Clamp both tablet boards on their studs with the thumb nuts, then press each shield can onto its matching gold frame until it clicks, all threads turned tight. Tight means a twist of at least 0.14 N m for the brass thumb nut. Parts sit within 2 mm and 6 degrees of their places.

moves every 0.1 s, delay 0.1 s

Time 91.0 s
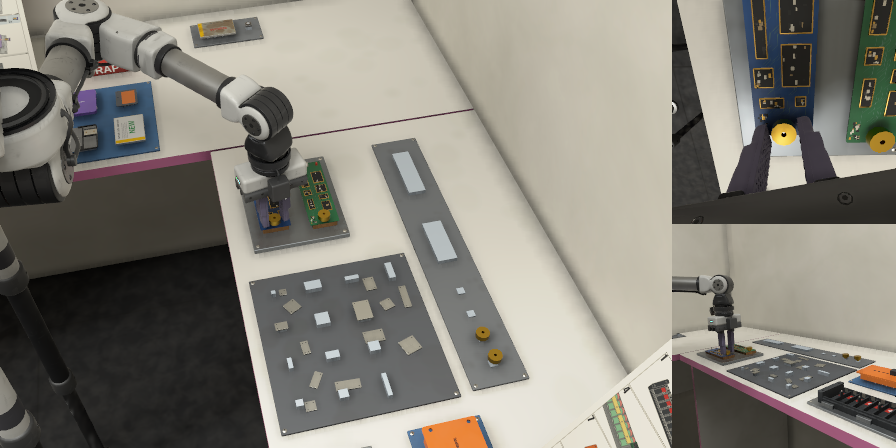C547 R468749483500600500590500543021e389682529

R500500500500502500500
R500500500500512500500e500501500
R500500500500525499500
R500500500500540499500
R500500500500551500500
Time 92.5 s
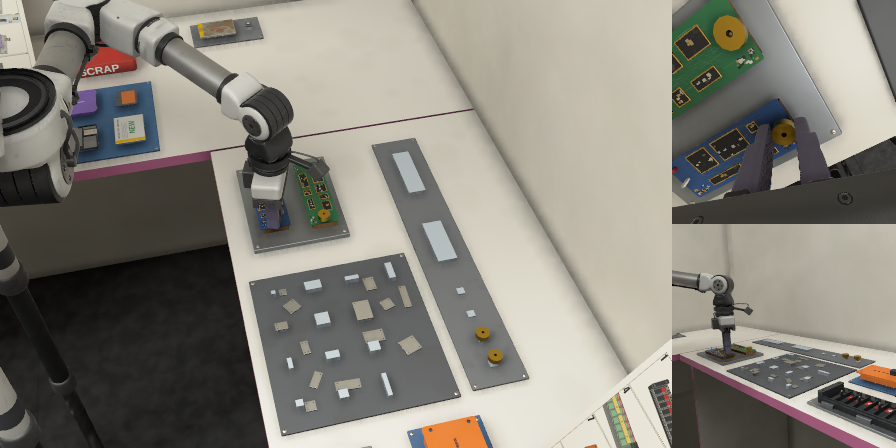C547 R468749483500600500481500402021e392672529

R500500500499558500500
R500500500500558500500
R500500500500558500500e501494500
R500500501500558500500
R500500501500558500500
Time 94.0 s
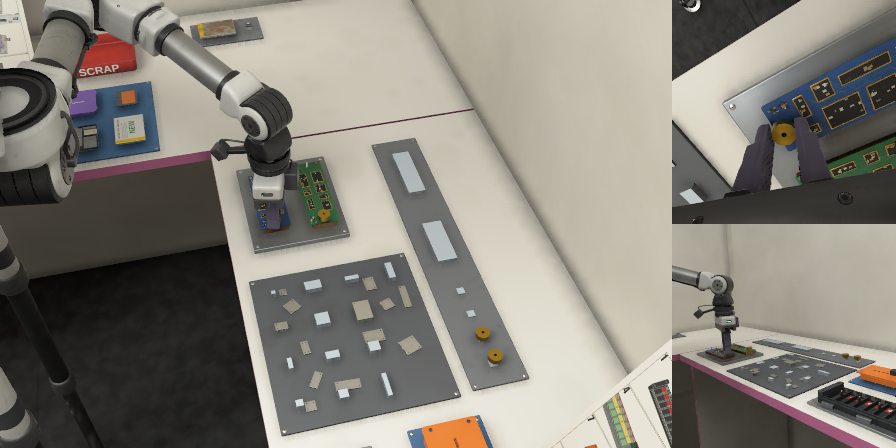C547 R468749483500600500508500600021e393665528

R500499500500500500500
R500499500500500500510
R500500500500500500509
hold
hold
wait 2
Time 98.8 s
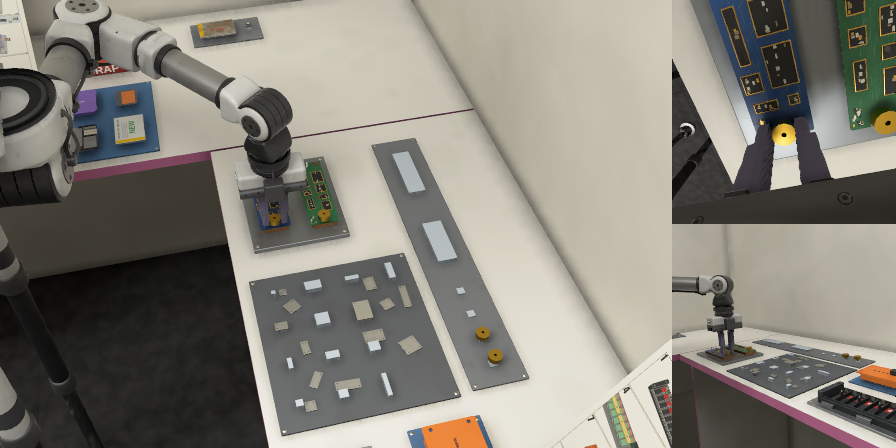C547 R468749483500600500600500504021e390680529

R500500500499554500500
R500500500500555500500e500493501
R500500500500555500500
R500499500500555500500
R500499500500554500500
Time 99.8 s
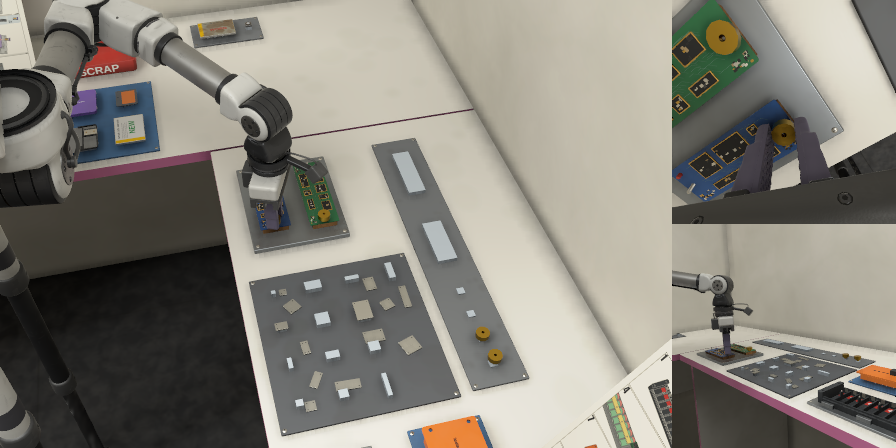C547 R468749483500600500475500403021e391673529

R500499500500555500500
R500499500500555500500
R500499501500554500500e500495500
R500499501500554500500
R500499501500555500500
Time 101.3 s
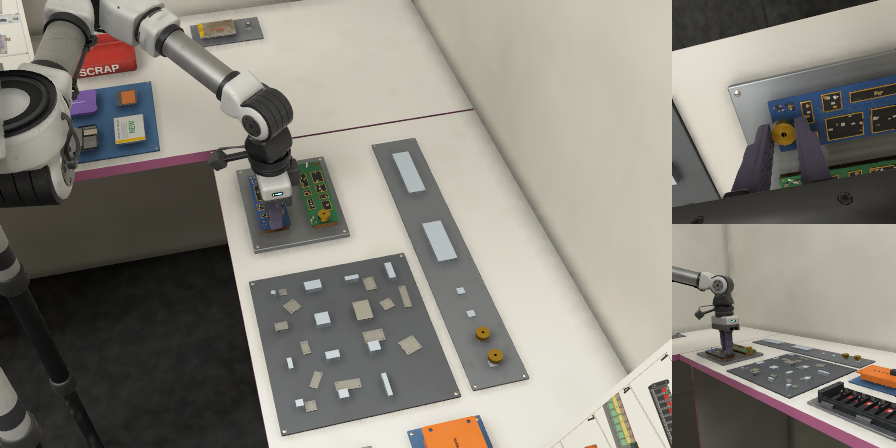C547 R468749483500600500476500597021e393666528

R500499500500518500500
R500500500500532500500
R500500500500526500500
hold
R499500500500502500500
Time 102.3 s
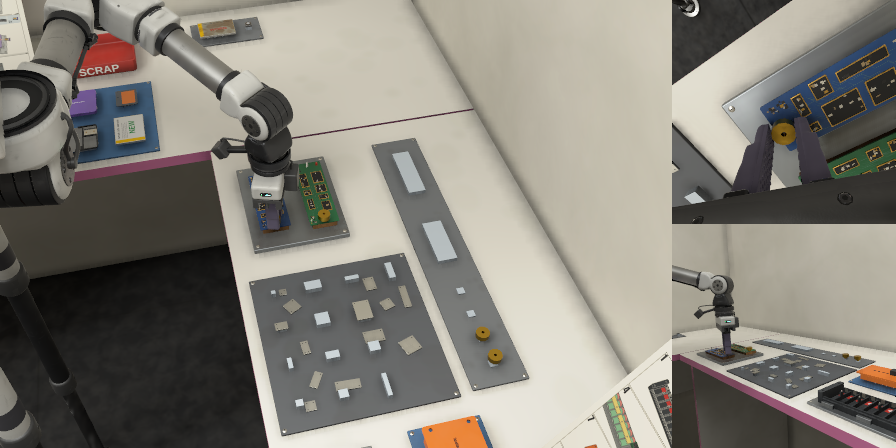C547 R468749483500600500508500600033e393665528

R500498500
R500490500
R503483499500498500500
R515487491500487500500
R528495481500475500500
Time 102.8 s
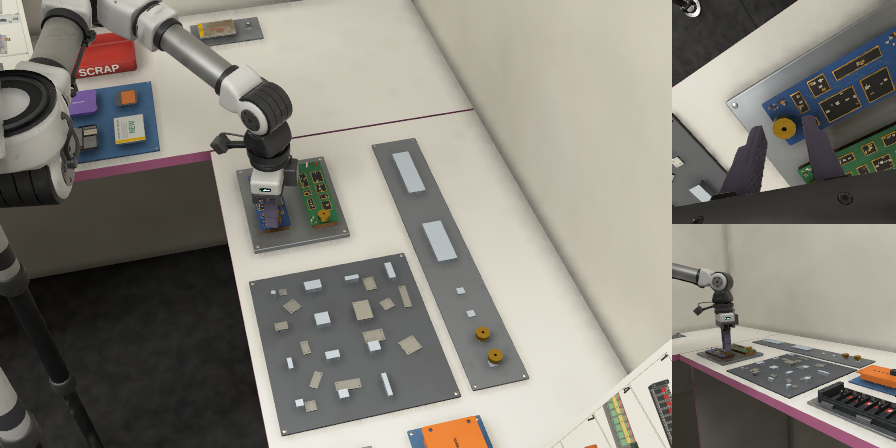C547 R468744483500600500505500600034e395662528

R538500473500466500500
R542501470500461500500
R543500469500459500500
R544500470500459500500
R544500470500460500500
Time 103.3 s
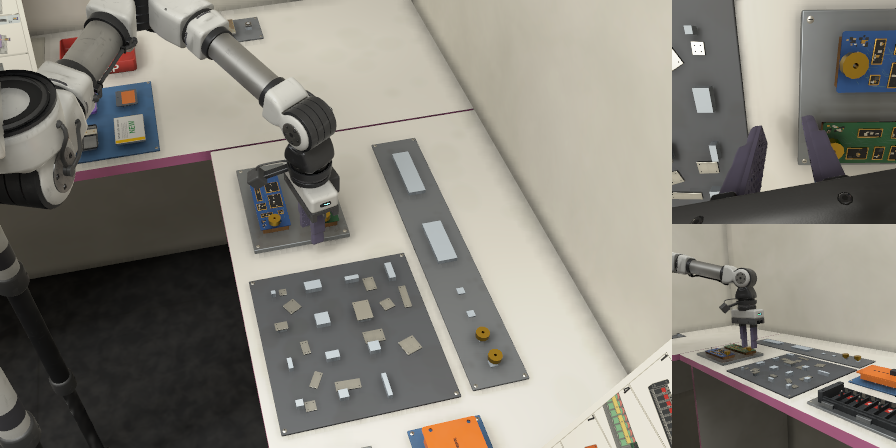C547 R489744468500600500444500583034e423665523

R544500469500460500500
R544500469500459499500e548508475
R544500470501459499500
R544500470500459499500
R544500469500460499500
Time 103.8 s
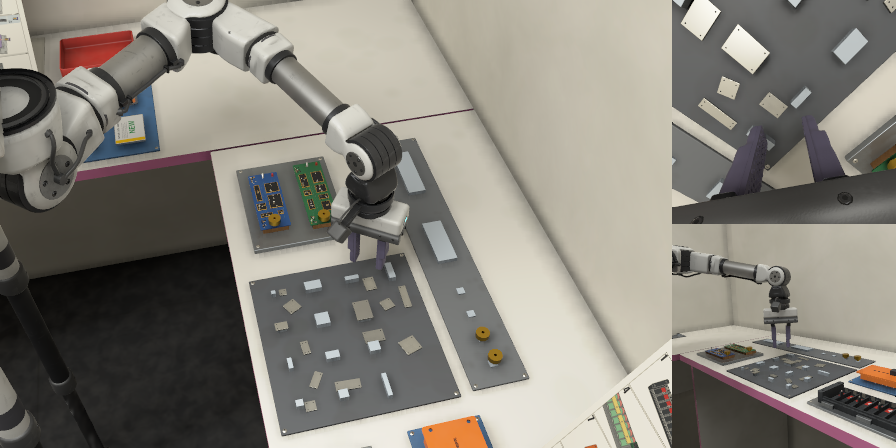C547 R510744454499600500405499531034e443667513

R544500469500460499500
R544500470500460499500
R544500470500459499500
R544500470500459499500
R544500471500460499500
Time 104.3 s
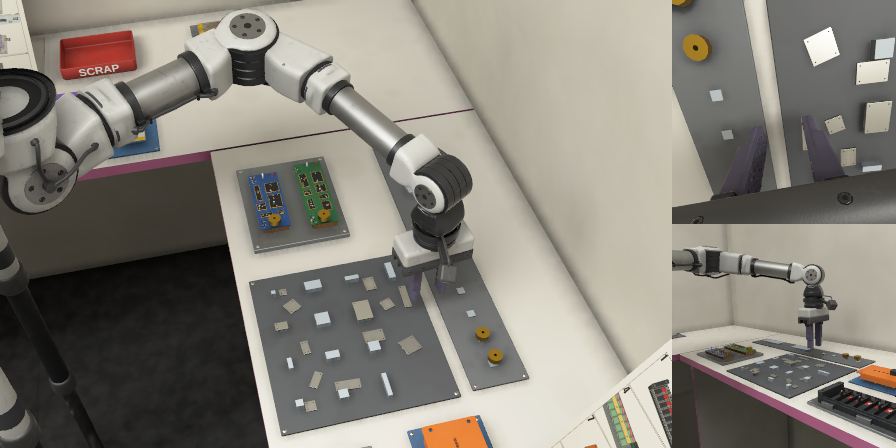C547 R532744438500600500409499459034e463670494

R541501473500463499500
R531505479500471499500
R521508486501481499500
R511506495501491499500
hold
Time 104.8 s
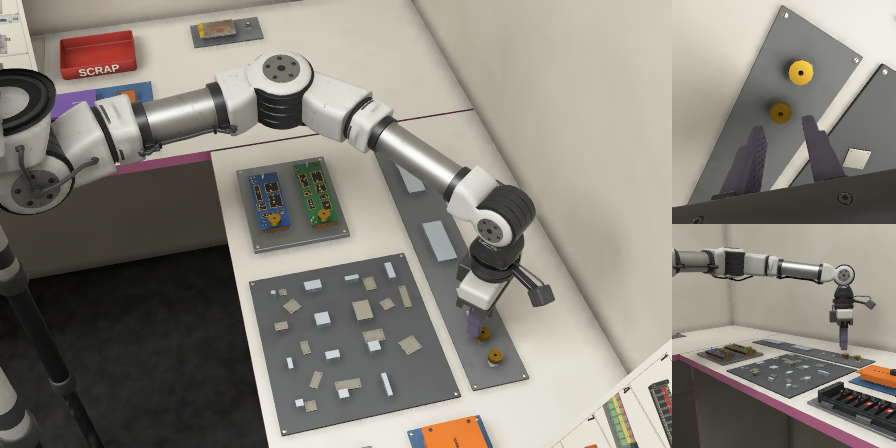C547 R551746425500600500447500415034e476673473

hold
hold
R500506500
R500512500
R500515500
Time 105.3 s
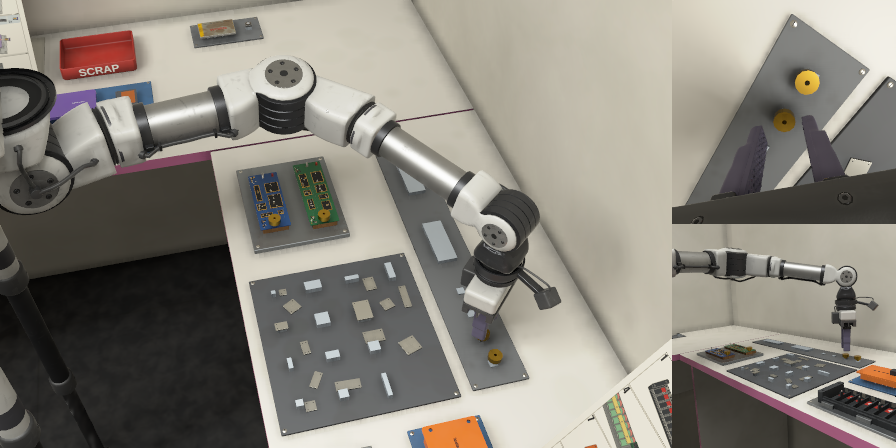C547 R551747425500600500448501415034e476674473

R500512500
R500507500
hold
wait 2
R500500500500499500466
hold
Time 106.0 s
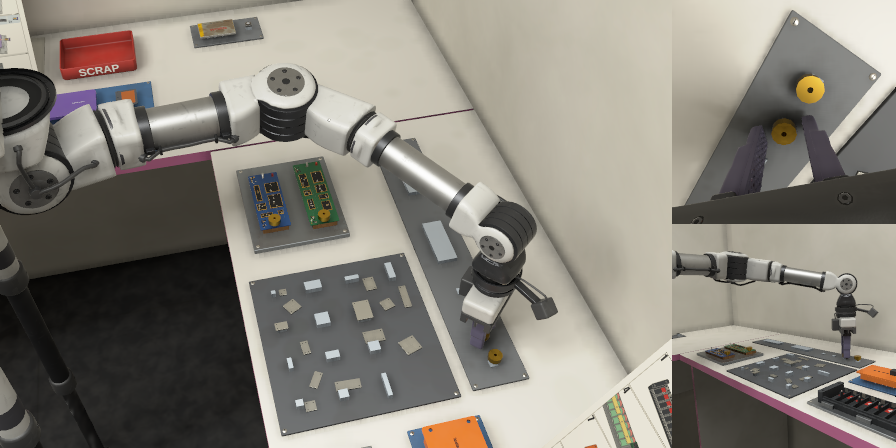C547 R551752425500600500448500415034e476676473

hold
hold
hold
hold
R500497500
R500493500
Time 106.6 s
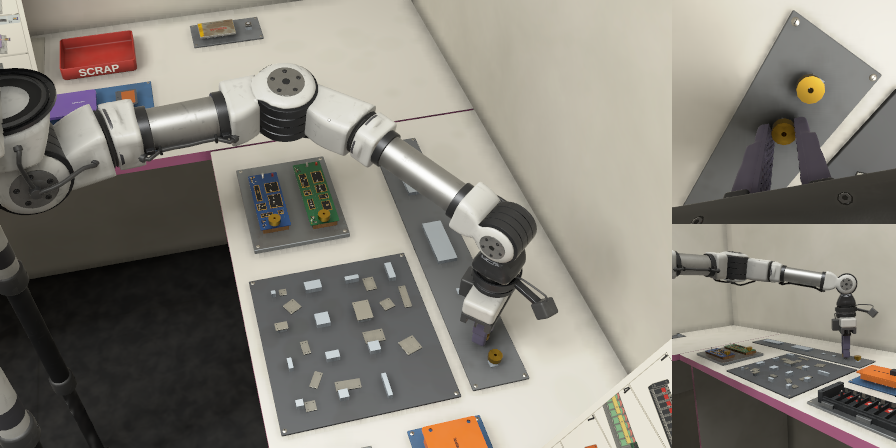C547 R551752425500600500448500414021e476676473

R497484505500497500500
R491475512500490500500
R483475523499480500500
R474486535499468501500
R468497543500461501500
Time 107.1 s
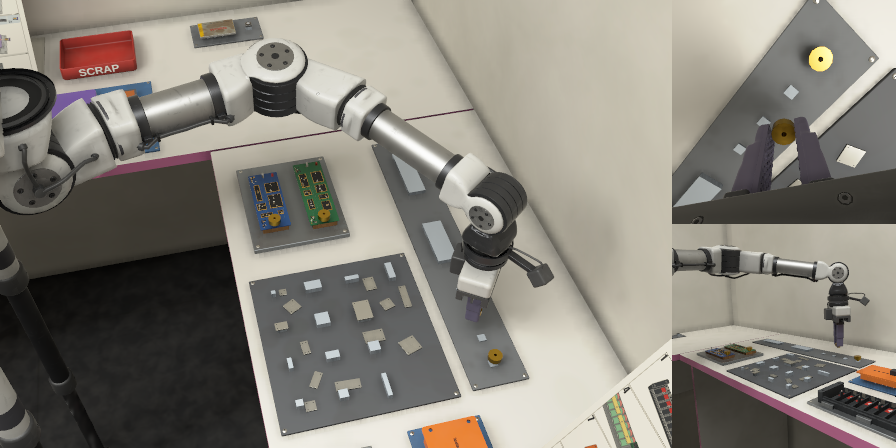C547 R545742434501600500474500404021e470669484

R466501546500459501500
R466500546500459501500
R466500546500459501500
R466500545500459500500
R466500546500458500500
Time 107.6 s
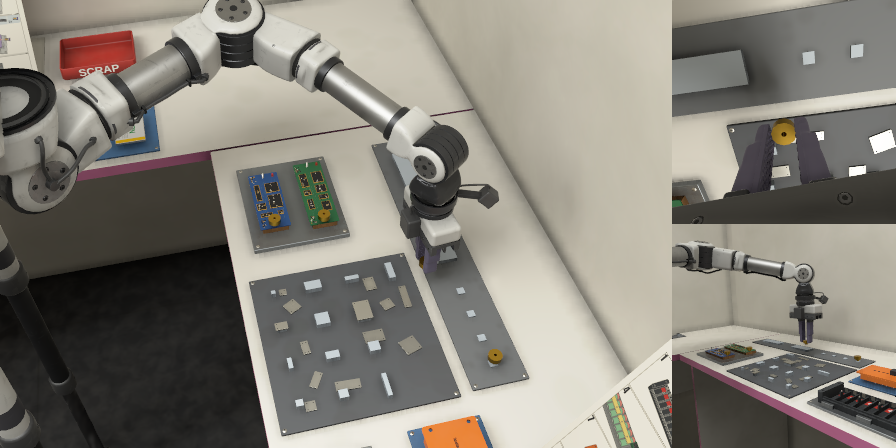C547 R529743455500600500539500408021e456665502

R466500546500458501500
R466500545500459501500
R467500545500459500500e458493524
R467500546500459500500
R467500546500459501500
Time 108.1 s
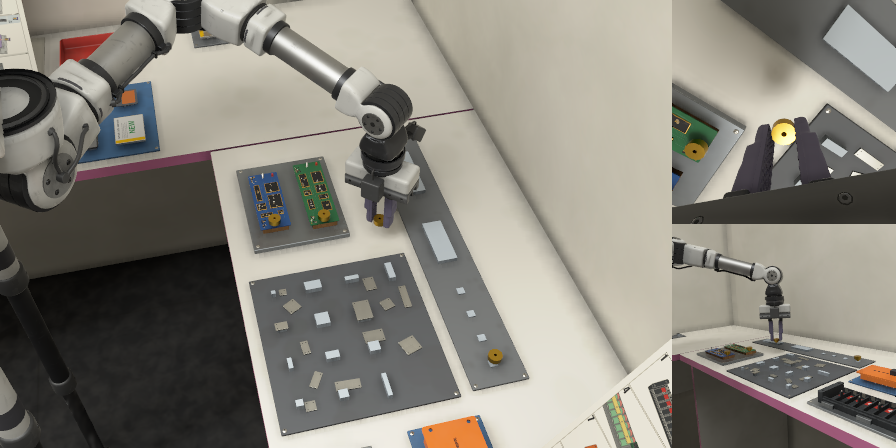C547 R511743479501600500591499459021e435659517

R466500545500459501500
R466501545500459501500
R467500546500459500500
R467500545500459500500
R467500545500460500500
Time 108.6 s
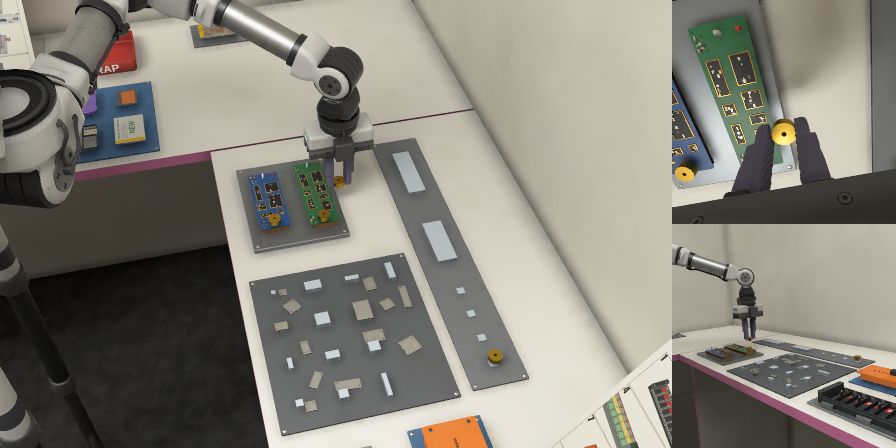C547 R492743505500600500592500539021e408654525

R471500539500465501500
R478500529500473501500
R487500518501484501500
R494500509501493500500
hold
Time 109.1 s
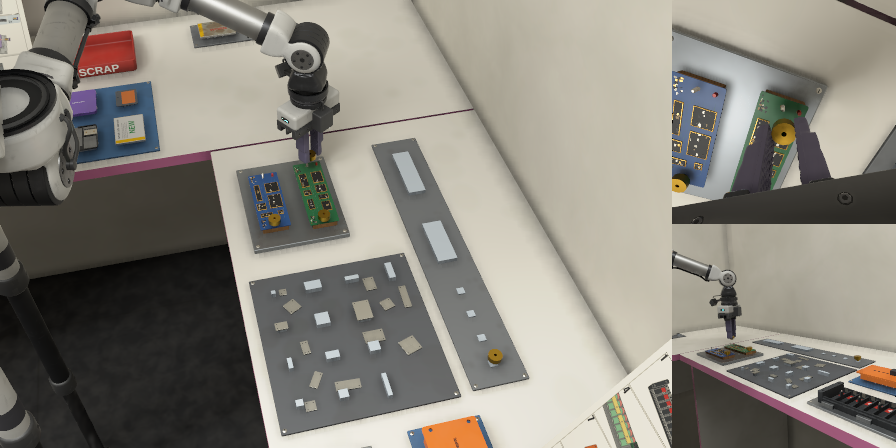C547 R482743519500600500568500573021e398651525

hold
hold
R498504502
R496508504
R496509504
R499506502
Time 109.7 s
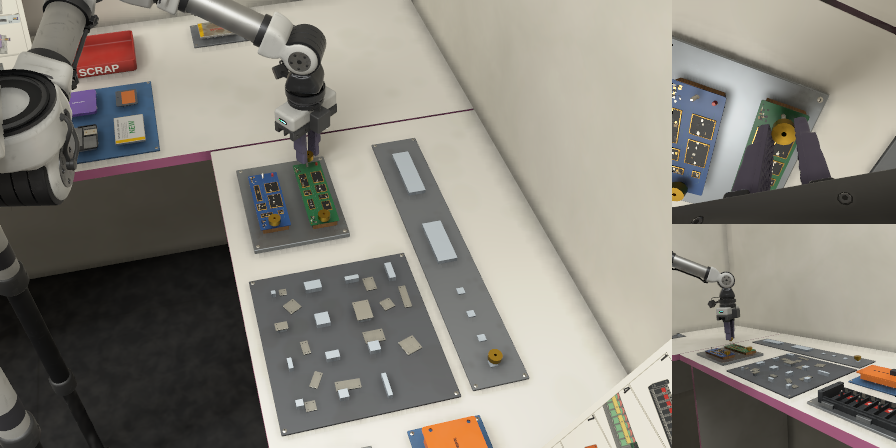C547 R481745520500600500568500573021e397652526

R500505500
R500506500
R500507500e499508502
R500506500e499508502
R500503500e500503501
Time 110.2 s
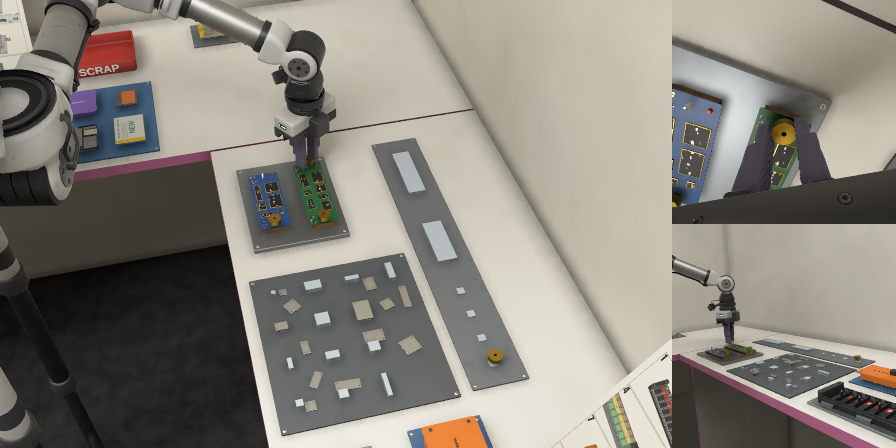C547 R481748520500600500568500573021e397654526

hold
hold
hold
R500502500500511500500
R500502500500525500500
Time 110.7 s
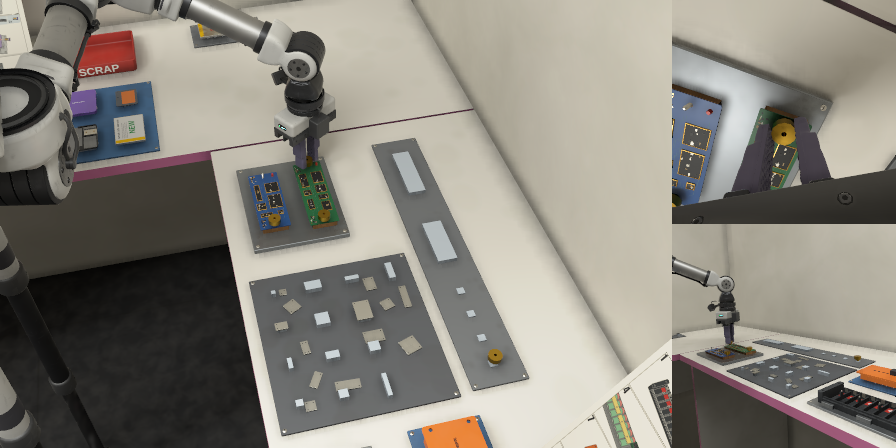C547 R481748520500600500569500572021e397655526

R500502500500540500500
R500502500499551500500
R500502500499557500500
R500502500500558500500
R500502500500558500500
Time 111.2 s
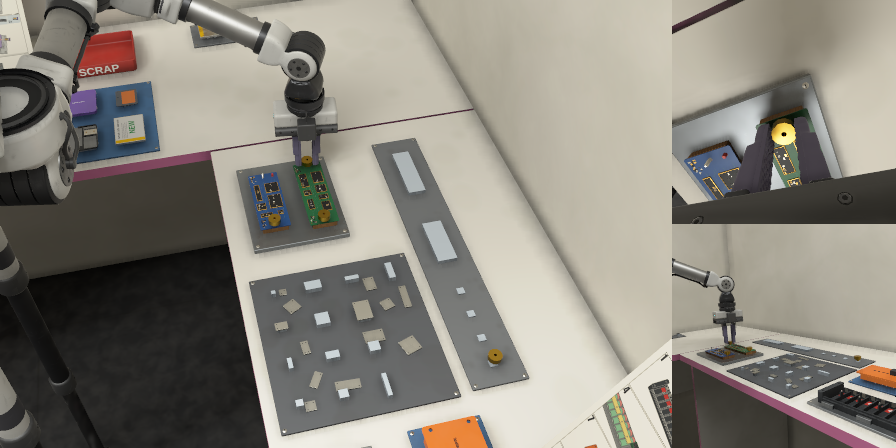C547 R481748520500600500599500489021e396658527

R500501500500558500500
R500501500500558500500
R500501500499558500500
R500501500499558500500
R500501500500558500500
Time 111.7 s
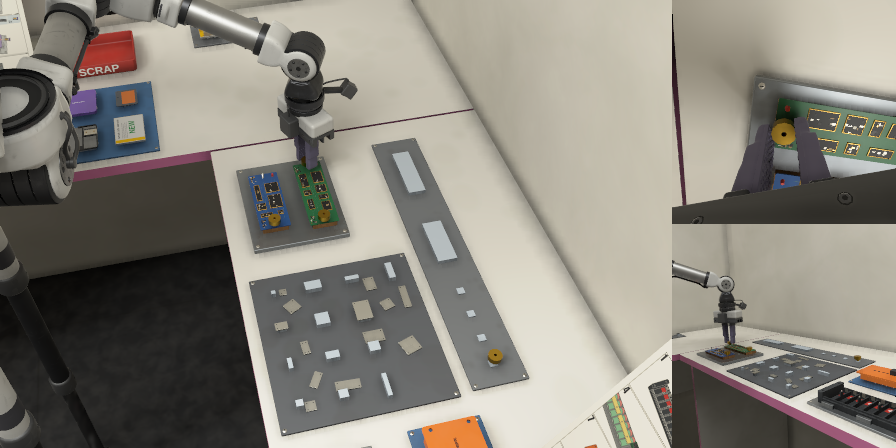C547 R481748520500600500541500409021e395661528

R500501500500558499500
R500501500499558500500
R500501500500557500500
R500501500500557500500e498508501
R500501500500557500500
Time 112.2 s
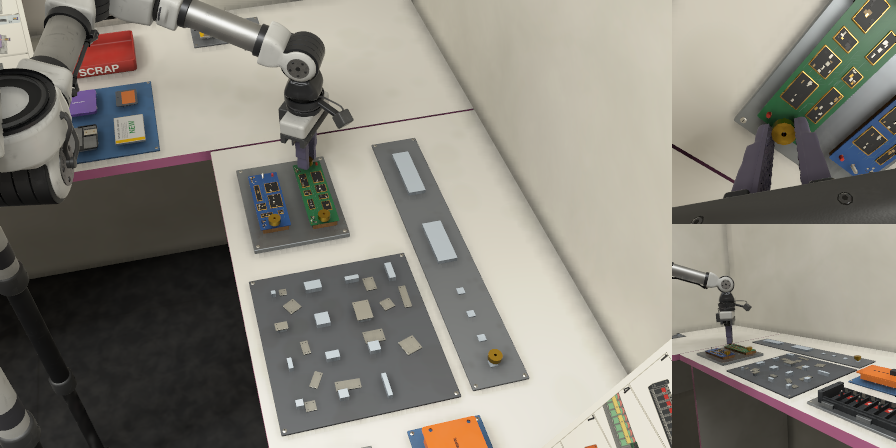C547 R481748520500600500443500418021e394663528

R500501500499558500500
R500501500499558500500
R500501500500557500500
R500501500500557500500
R500501500500557500500
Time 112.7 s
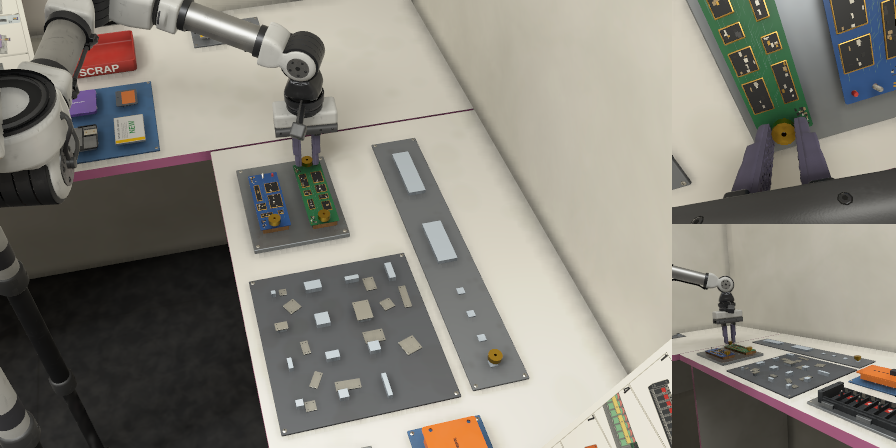C547 R481748520500600500400500507021e393665528

R500501500500558500500
R500501500500558500500
R500501500500557500500
R500501500500553500500
R500501500500535500500
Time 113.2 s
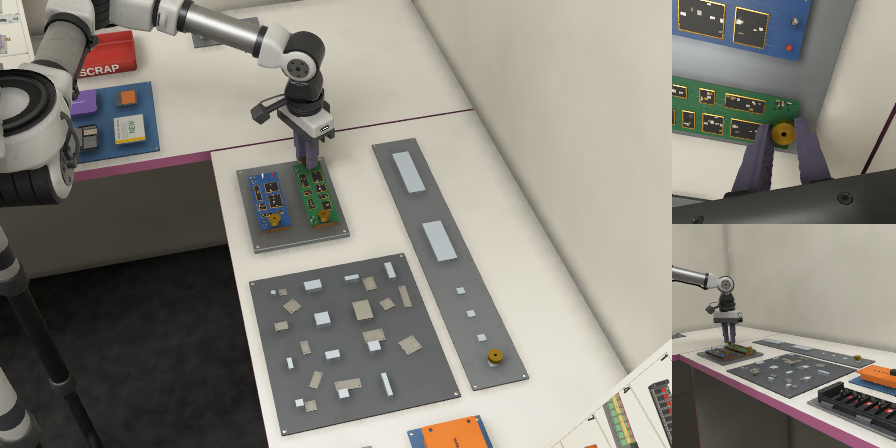C547 R481748520500600500446500584021e393666528

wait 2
R500501500500500500500
hold
R500501500500500500510
R500501500500499500509
R500500500500497500500
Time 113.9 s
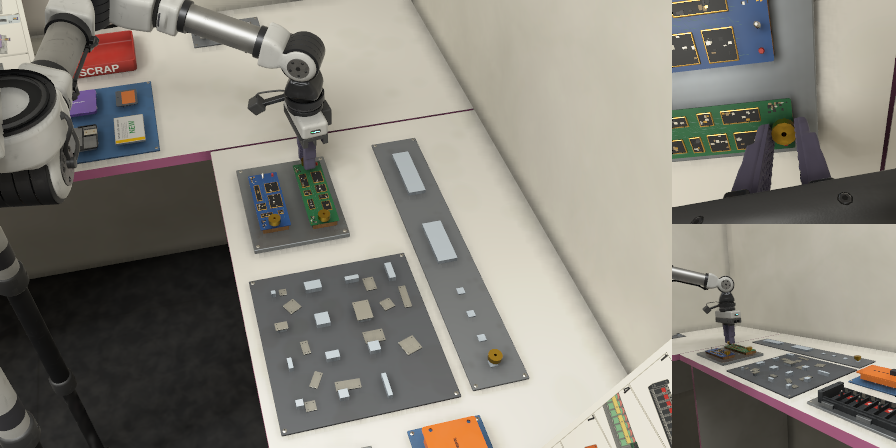C547 R481748520500600500465500594021e393667529

R501500500500487500500
R501499499500475500500
R500500499500460500500
R500500500500449500500
R500500501500443500500e500500500
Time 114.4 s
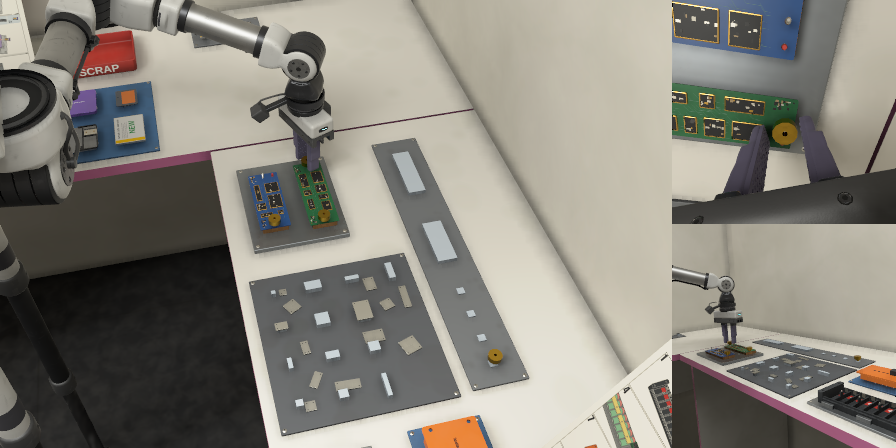C547 R481748520500600500429500570030e394666528

R500500501500442500500
R500500500500442500500
R500500500500442500500
R500500500500442500500
R499500500500442500500
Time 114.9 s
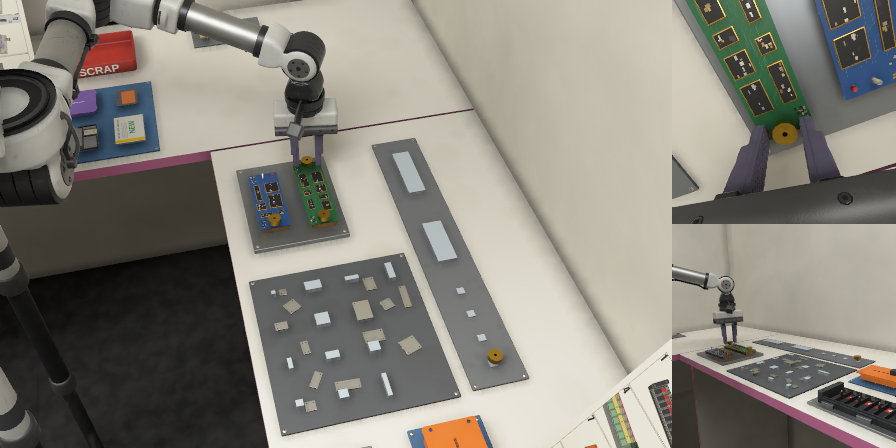C547 R481748520500600500404500474030e394665528

R500500500500442500500
R500500500500442500500
R500500500500442500500
R500500500500442500500e500499500
R500500500500442500500
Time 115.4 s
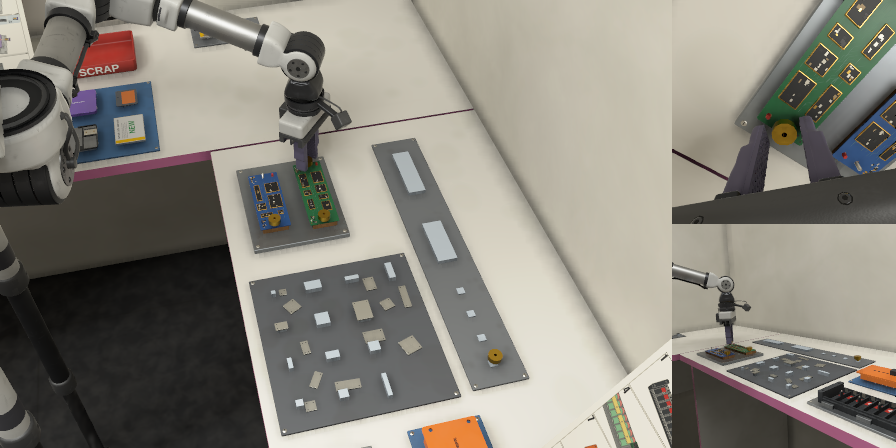C547 R481748520500600500475500403030e394662528

R500500500500442500500
R500500500500442501500
R500500500500442500500
R500500500500442500500
R500500500500442500500
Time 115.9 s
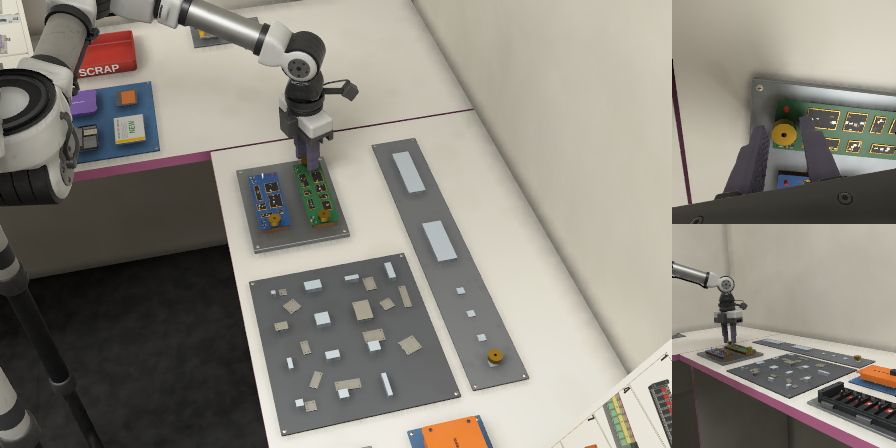C547 R481748520500600500563500423030e395661528

R500499500500442500500
R500500500500442500500
R500500500500443501500
R500500500500442501500
R500500500500442500500e501496499
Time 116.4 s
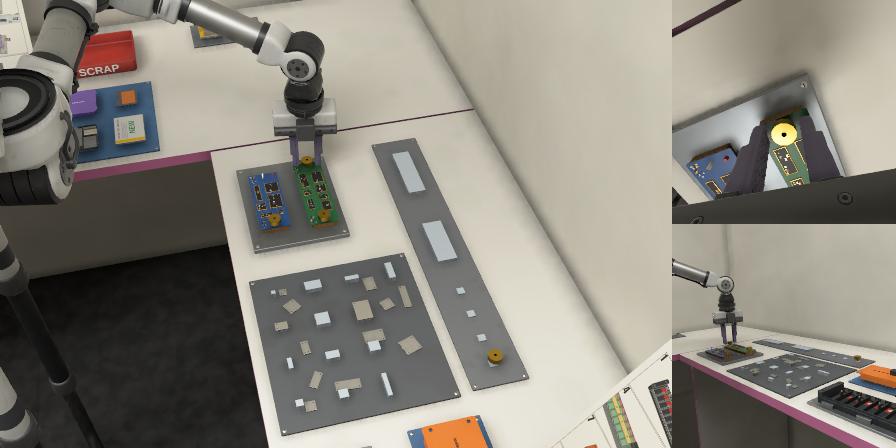C547 R481748520500600500599500516030e396657527

R500500500500446500500
R500500500500465500500
hold
hold
hold
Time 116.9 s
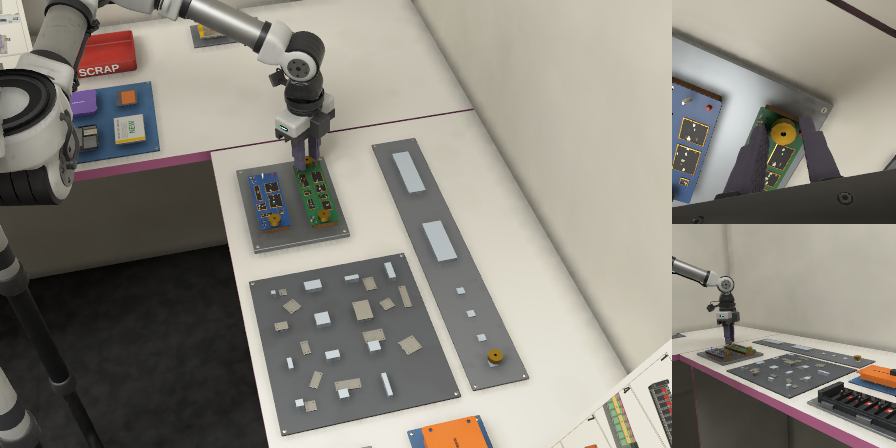C547 R481748520500600500563500577030e397655526

R500500500500500500471
hold
hold
hold
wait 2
R500500500500507500500
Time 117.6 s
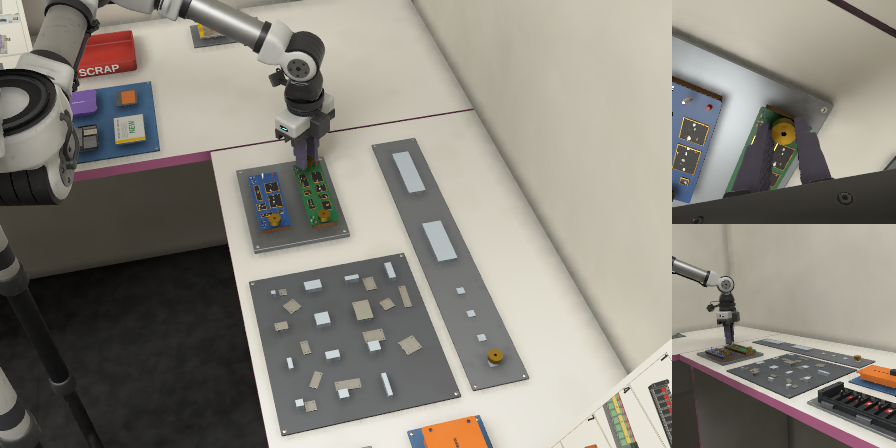C547 R481748520500600500563500577021e397655526

R500500500500518500500
R500500500500533500500
R500500500500546500500
R500500500500554500500
R500500500500557500500
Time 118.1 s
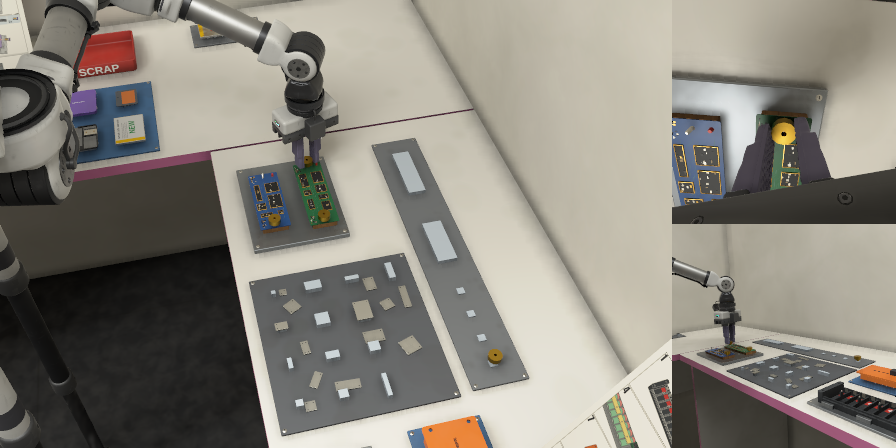C547 R481748520500600500594500534021e396657527

R500500500500558500500
R500500500500558500500
R500500500500558500500
R500500500500558500500
R501500500500559500500
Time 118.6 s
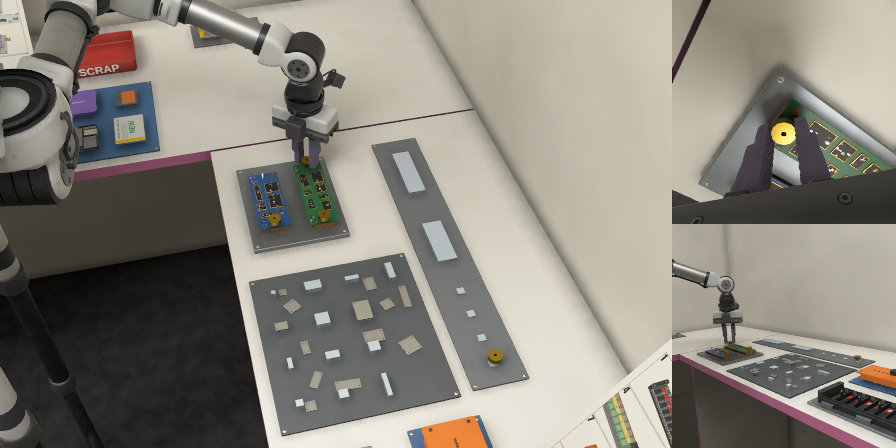C547 R481748520500600500577500436021e395660528

R501500500499559500500
R501500500499558500500
R501500500500558499500
R501500500500558499500
R501500500499558499500
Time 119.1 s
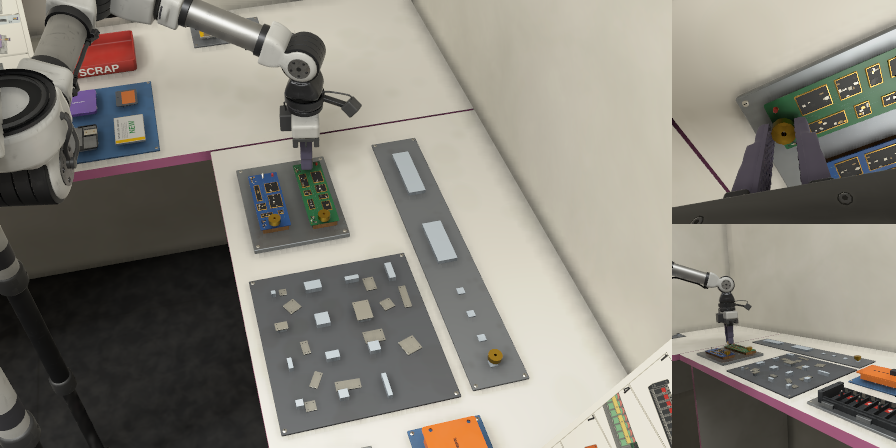C547 R481748520500600500493500400021e395662528

R501500500499558500500
R501499500500558500500
R501499499500558500500e498507501
R501499499499558500500
R501499499499558500500
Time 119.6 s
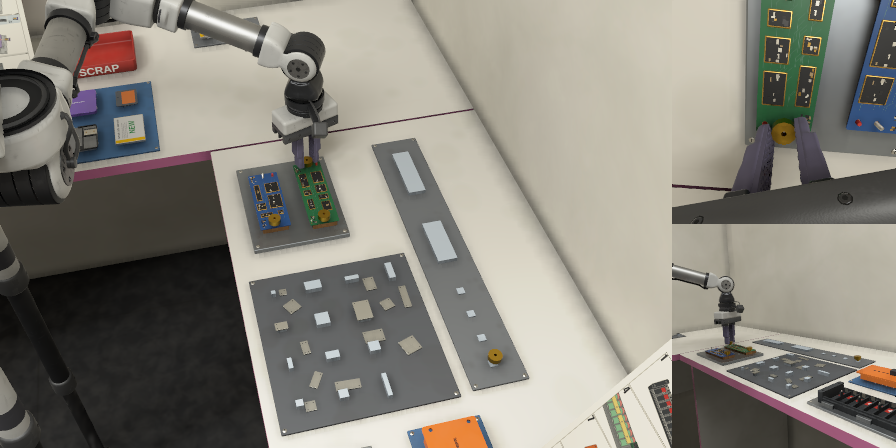C547 R481748520500600500410500456021e394664528

R500499499500558500500
R500499499500558500500
R500499499499558500500
R500499499499558500500
R500499499499558500500
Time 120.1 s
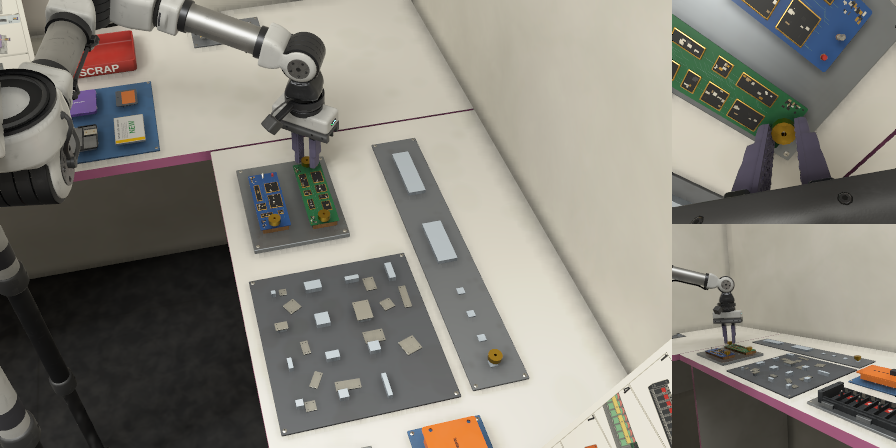C547 R481748520500600500417500555021e394666528

R500499499500545500500
R500499499500523500500
hold
R500499500500501500500
hold
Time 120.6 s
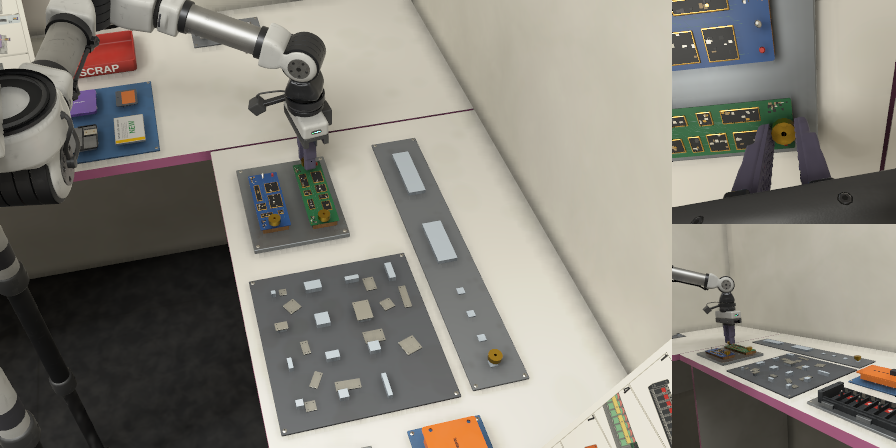C547 R481749520500600500464500593021e393667529

hold
R500499499500500500510
R500500499500500500509
hold
hold
hold
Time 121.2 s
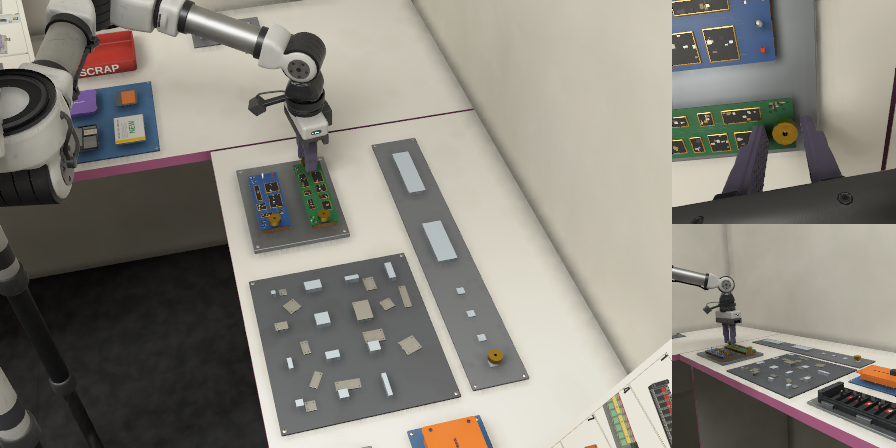C547 R481748520500600500465500594031e394667529

R500500501
R500500501500493500500
R500500500500481500500
R500500500500467500500
R500500500500454500500
